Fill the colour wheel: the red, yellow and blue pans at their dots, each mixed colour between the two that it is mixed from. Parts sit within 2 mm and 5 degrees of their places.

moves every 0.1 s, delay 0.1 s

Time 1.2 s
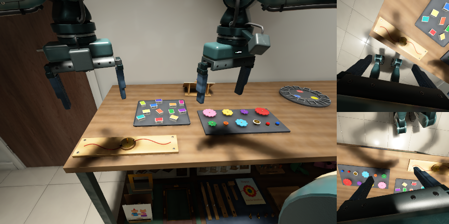C534 R534547338500600501408500462110e595492294 L459546327500600500592500538110e413502269 E478534

hold
B500499501
B499496504
B498492508
B497488512
B496485516
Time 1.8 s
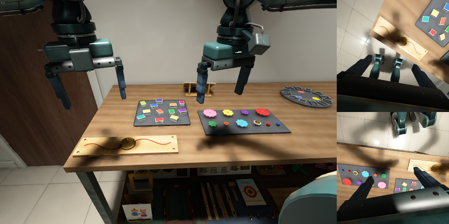C534 R534547338500600501408500462110e596492295 L459546327500600500592500538110e413502268 E478534

B496482520
B495478524
B494475527
B493472530
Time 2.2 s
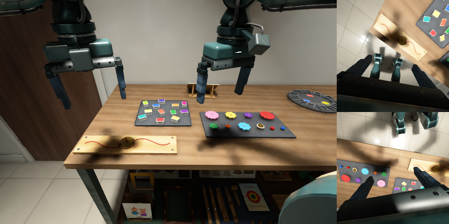C534 R534547338500600501408501462110e596492295 L459546327500600500592500538110e414502268 E478534

B493469533
B493466536
B493465537
B492464538
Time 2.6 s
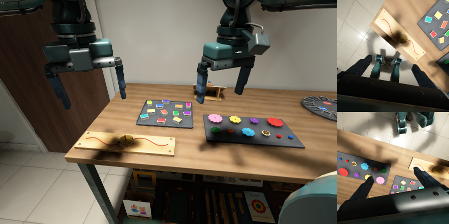C534 R534547338500600501408500462110e596492296 L459546327500600500592500538110e414502268 E478534

B492463540
B491461542
B491462541
B492462541
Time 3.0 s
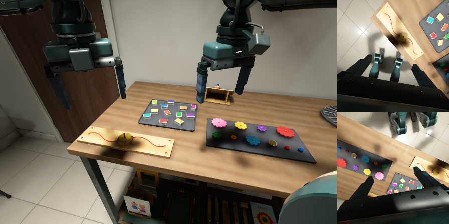C534 R534547338500600501408500462110e596492296 L459546327500600500592500538110e414502267 E478534

B492461542
B492462541
B492463539
B492465537
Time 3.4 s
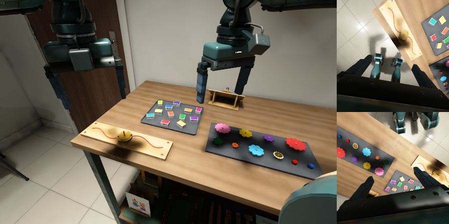C534 R534547338500600501408500462110e595492294 L459546327500600500592500538110e413502269 E478534

B492467535
B493469533
B494471531
B494474528
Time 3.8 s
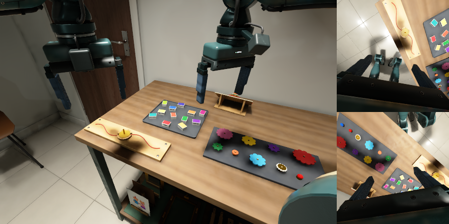C534 R534547338500600501408500462110e596492295 L459546327500600500592500538110e414502268 E478534

B495478524
B495481521
B496484517
B497488513
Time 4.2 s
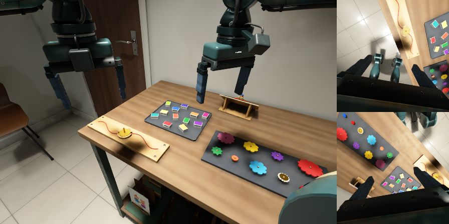C534 R534547338500600501408500462110e596492295 L459546327500600500592500538110e413502268 E478534

B498492509
B499495505
hold
hold
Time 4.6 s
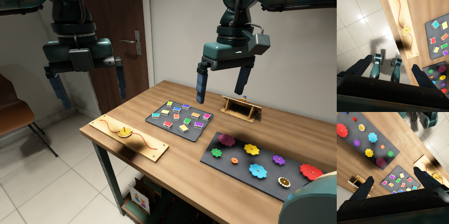C534 R534547338500600501408500462110e595492294 L459546327500600500592500538110e413502269 E478534

hold
E499500
E484501
E455504
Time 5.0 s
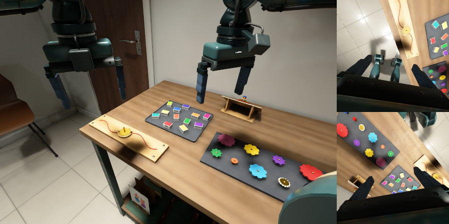C534 R533547338500600501408500461110e594492295 L458546327500600500592500540110e412502267 E477534

E423507
E401508
E398508
E417507
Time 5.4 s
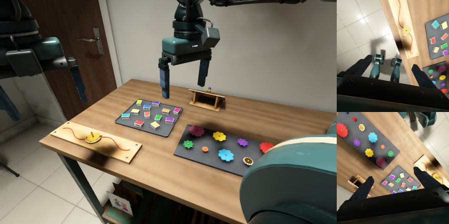C535 R491547343500600501428500431110e564491325 L425545305500600500572500570110e404501234 E456536

E450504
hold
hold
hold
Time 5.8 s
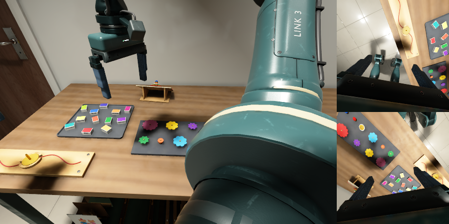C536 R472546340500600501441500419110e547491334 L413545292500600500559500581110e404501218 E446537

hold
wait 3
R501499502500502500500
R503498506500505501500
R506497510500509503500
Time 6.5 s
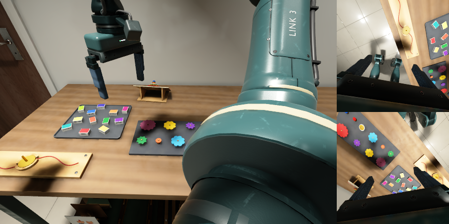C536 R472546340500600501439500420110e547491334 L413545291500600500559500581110e404501217 E446537

R510497515500513504500
R513496520500517504500
R516496523500521505500
R519497525499524507500
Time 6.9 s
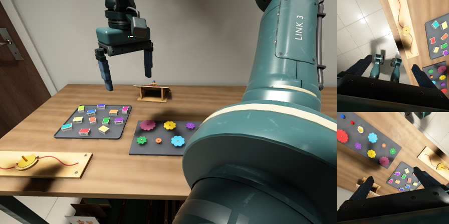C536 R476545347494600501424496435110e555495335 L413545291500600500559500581110e404501217 E446537

R522499527497527507500
R523502529496530508500
R523506529494533508500
R522511527492533508500
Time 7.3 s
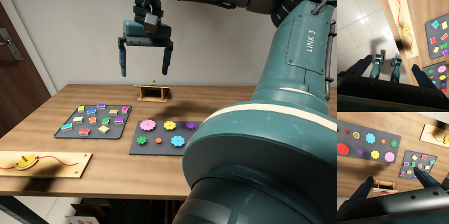C536 R486545359482598501405483473110e567506336 L413545291500600500559500581110e404501217 E446537

R520516525490533508500
R515521522488533508500
R509525519486533507500e510542508
R501528515485531505500e503543510
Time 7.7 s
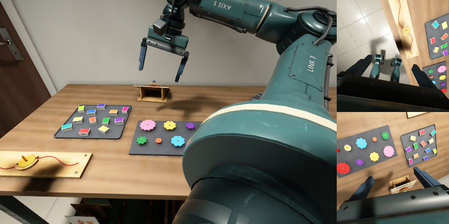C536 R493553369470595497408471525110e575523338 L413545291500600500559500581110e404501217 E446537

R492531511483530504500e496545512
R483531506482528503500e489544513
R475529501483526502500e481541514 Le500500499
R466526497484523500500e474537515
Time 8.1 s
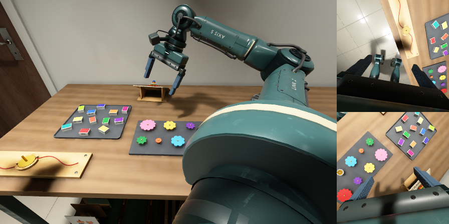C536 R488566373461591488430479568110e570542344 L413545291500600500559500581110e404501217 E446537

R458521493485520498500e466530516
R454517489486518497500e461525515
R451512485488517496500e458517514
R449507482491515495500e456511512
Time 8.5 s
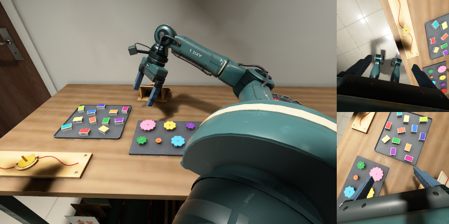C536 R470575369459589480453498588110e554553350 L413545291500600500559500581110e404501217 E446537

R450501480494514494500e456505510
R451497478496513494500e455500508
R455493478499512494500e457494506
R459491479501511494500e459488504
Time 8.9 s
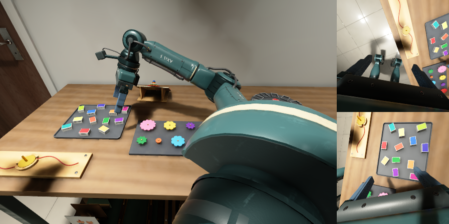C536 R448575360463591481472509596110e534553354 L413545291500600500559500581110e404501217 E446537

R463489480502510495500e463485502
R468488483503510496500e468484500
R473488484504509497500e470487498
R477489486504508498500e475488497
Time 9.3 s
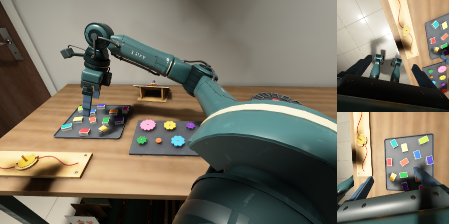C536 R433570352467594490488507599110e519547354 L413545291500600500559500581110e404500217 E446537

R481491488504507498500e479487497
R486492491503505499500e485487498
R490494494503504499500e489491498
R494495496e493493499
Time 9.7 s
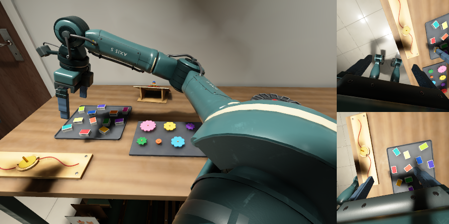C536 R425566347469595498497501600110e511542353 L413545291500600500559500581110e404501217 E446537

R497498498501501500500e498497499
hold
hold
hold
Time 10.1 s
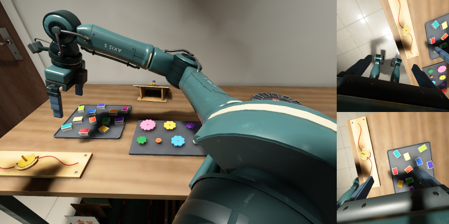C536 R424565347469595500499500600110e511541353 L413545291500600500559500581110e404501217 E446537

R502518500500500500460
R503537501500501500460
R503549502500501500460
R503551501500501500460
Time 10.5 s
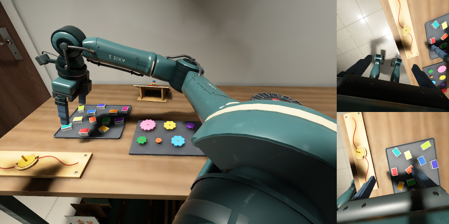C536 R425578347469595500500500600090e514547353 L413545291500600500559500581110e404501217 E446537

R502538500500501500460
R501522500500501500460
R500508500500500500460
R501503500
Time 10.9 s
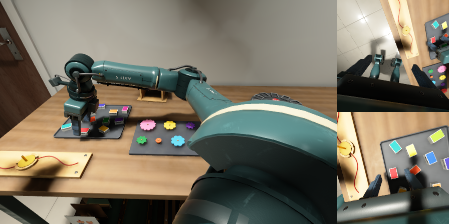C536 R425589347469595500501500600054e516552353 L413545291500600500559500581110e404501217 E446537

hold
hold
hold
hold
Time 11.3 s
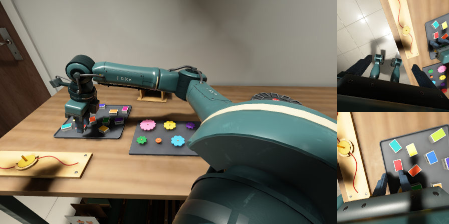C536 R426589347469595500501500600032e516552353 L413545291500600500559500581110e404501217 E446537

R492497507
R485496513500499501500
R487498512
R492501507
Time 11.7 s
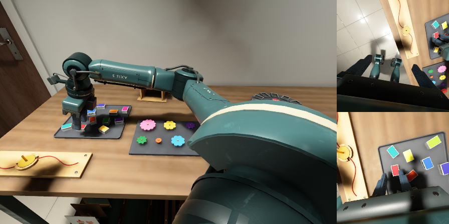C536 R421588351469595500500500600032e513551353 L413545291500600500559500581110e405501217 E446537

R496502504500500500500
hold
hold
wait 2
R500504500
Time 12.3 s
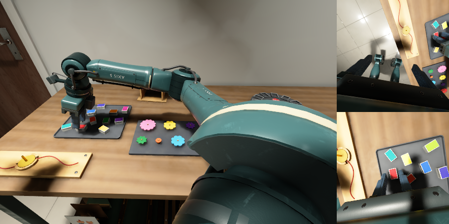C536 R420589352469595500499500600032e512551352 L413545291500600500559500581110e404501217 E446537

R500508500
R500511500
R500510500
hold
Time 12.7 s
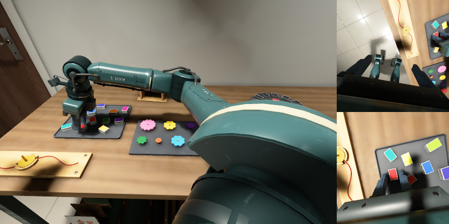C536 R420592352469595500499500600032e512553352 L413545291500600500559500581110e404501217 E446537

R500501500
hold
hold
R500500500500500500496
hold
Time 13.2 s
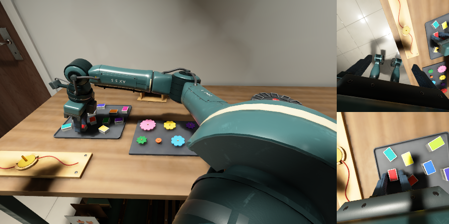C536 R420593352469595500499500600028e512553352 L413545291500600500559500581110e404501217 E446537

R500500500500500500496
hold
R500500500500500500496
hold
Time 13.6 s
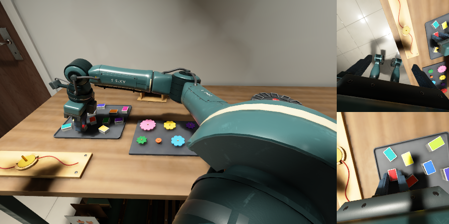C536 R420593352469595500499500600022e512553352 L413545291500600500559500581110e404501217 E446537

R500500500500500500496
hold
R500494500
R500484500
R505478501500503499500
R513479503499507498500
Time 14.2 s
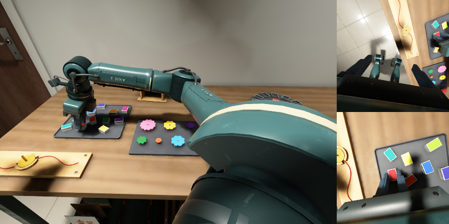C536 R421588352469595500501500600021e512551353 L413545291500600500559500581110e404501217 E446537

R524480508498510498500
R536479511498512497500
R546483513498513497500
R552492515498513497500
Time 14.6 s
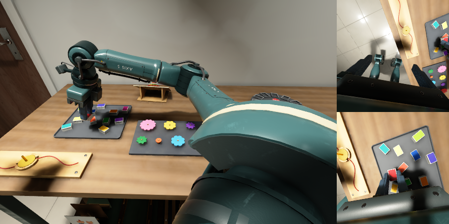C536 R433580355472596503516502599021e523547355 L413545291500600500559500581110e404501217 E446537

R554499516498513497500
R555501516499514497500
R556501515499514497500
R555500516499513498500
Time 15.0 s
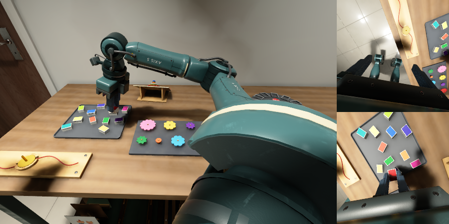C536 R456579362477597506536503593021e545546354 L413545291500600500559500581110e404501217 E446537

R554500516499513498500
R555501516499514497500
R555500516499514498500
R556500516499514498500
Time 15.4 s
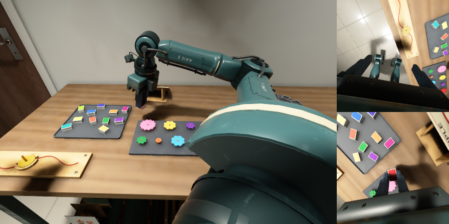C536 R480579369481598509554503584021e565542347 L413545291500600500559500581110e404501217 E446537

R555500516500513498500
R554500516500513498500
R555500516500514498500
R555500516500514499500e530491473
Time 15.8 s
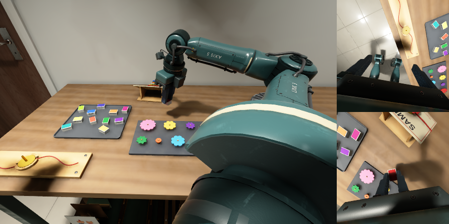C536 R507579377486598513572501569021e581536336 L413545291500600500559500581110e404501217 E446537

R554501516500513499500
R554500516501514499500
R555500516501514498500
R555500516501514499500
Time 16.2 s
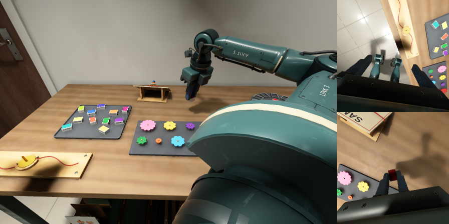C536 R528580383490598515583500555021e591533324 L413545291500600500559500581110e404501217 E446537

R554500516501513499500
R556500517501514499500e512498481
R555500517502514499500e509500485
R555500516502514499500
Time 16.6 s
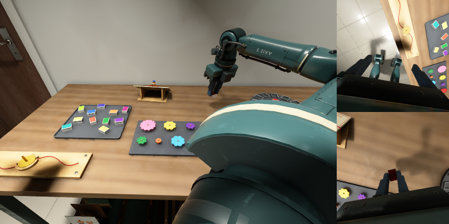C536 R552579391494598518593499537021e596531316 L413545291500600500559500581110e404501217 E446537

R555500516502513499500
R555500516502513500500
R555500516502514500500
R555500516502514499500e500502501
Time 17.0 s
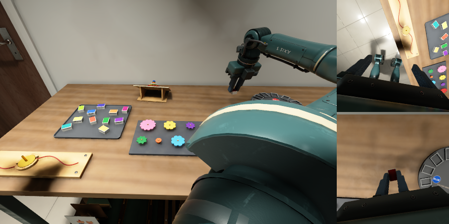C536 R576579398498598521598498518021e598530313 L413545291500600500559500581110e404501217 E446537

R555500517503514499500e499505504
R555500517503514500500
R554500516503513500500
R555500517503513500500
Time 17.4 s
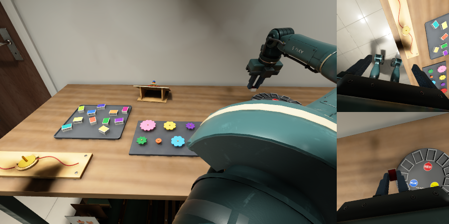C536 R600580405503597524600498497021e596532316 L413545291500600500559500581110e404501217 E446537

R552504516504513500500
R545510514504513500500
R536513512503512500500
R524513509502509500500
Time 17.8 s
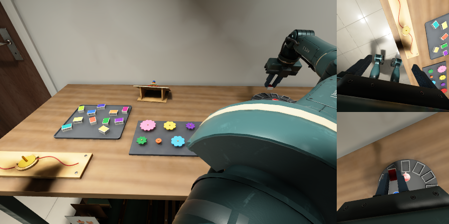C536 R621583411507596528597500477021e590535326 L413545291500600500559500581110e404501217 E446537

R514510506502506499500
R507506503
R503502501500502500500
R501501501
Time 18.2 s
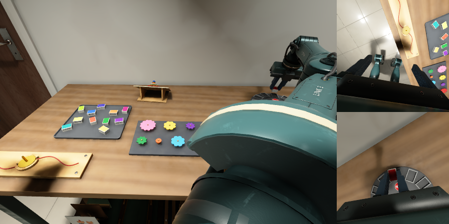C536 R627586413510595529595500469021e587537330 L413545291500600500559500581110e404501217 E446537

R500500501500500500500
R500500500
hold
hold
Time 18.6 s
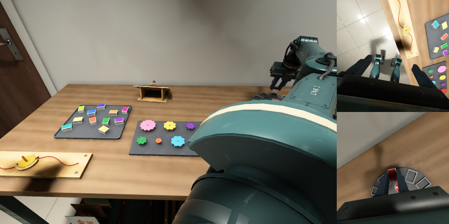C536 R627587413510595529595500469021e587537330 L413545291500600500559500581110e404501217 E446537

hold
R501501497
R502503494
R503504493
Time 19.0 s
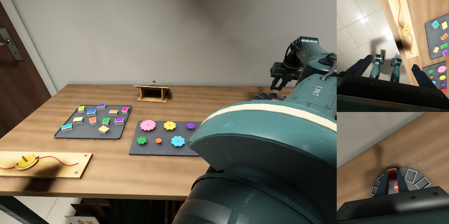C536 R628587411510595529595500469021e589537328 L413545291500600500559500581110e404501217 E446537

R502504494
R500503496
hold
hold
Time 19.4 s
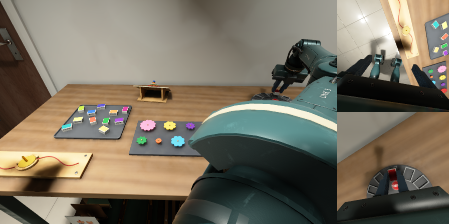C536 R628588410510595529595500469021e591537325 L413545291500600500559500581110e404501217 E446537

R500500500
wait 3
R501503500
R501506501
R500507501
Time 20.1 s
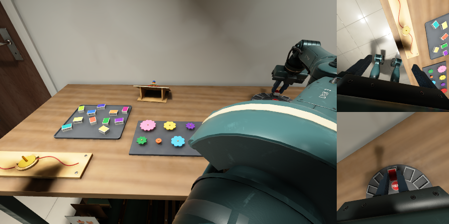C536 R629590410510595529595500469021e591537326 L413545291500600500559500581110e404501217 E446537

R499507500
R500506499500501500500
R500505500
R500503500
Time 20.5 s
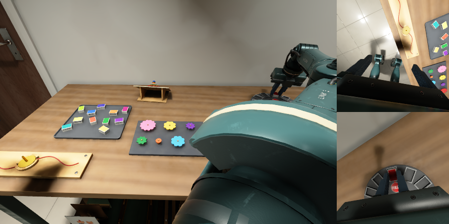C536 R628592410510595529595500468021e591538326 L413545291500600500559500581110e404501217 E446537

hold
hold
R500501500500500500510
hold
hold
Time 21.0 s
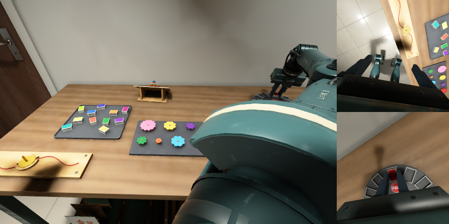C536 R628592410510595529595500468031e591538325 L413545291500600500559500581110e404501217 E446537

hold
R500496500
R500489500
R494486500499497500500
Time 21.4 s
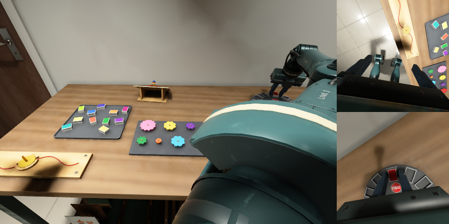C536 R628591410510595529595500468031e591537325 L413545291500600500559500581110e404501217 E446537

R484488498498493499500e506498492
R470491496497489497500e511495484
R458493494497487497500e512491482
R449495493496486497500e509492484
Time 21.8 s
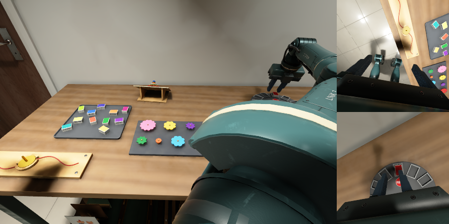C536 R619586409509596527598496480031e595534320 L413545291500600500559500581110e404501217 E446537

R446498493496486497500
R444500493497486497500
R443501493497485498500
R444500492496486498500
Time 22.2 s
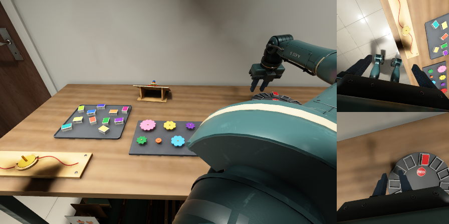C536 R593585405508597525599490504031e596531316 L413545291500600500559500581110e404501217 E446537

R443500492496485498500e496500507
R445500492496486498500e494503511
R445501492497486498500
R444501492497486498500
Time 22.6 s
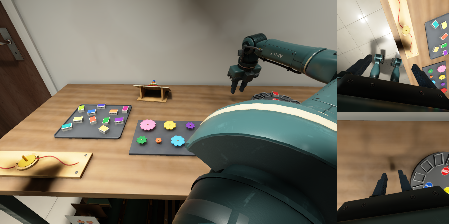C536 R571585402507597521597488523031e594532320 L413545291500600500559500581110e404501217 E446537

R444500491496485498500
R444500491496485498500
R444500490497486498500
R445500490497486499500
